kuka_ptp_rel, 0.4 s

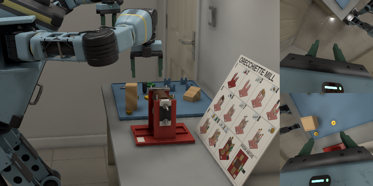R joints 118 45 -82 106 -84 94 -22, 492 -191 164, 3 10 -99, 99 -11 2, 87. L joints 148 76 -96 115 -72 110 -22, 384 401 255, 0 1 -100, -89 -45 -1, 47. Torso joints 423. Base. Camera 279 -1715 543, 12 95 -28, 99 -12 -1

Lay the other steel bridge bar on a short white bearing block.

R: PTP_REL {A1 -1.79, A2 -12.25, A3 -2.39, A4 0.63, A5 -4.15, A6 -8.24, A7 16.43}
L: PTP_REL {A1 0.20, A2 -0.06, A3 0.15, A4 -0.07, A5 0.13, A6 0.18, A7 0.05}
SET_torso({t1 -1.2})
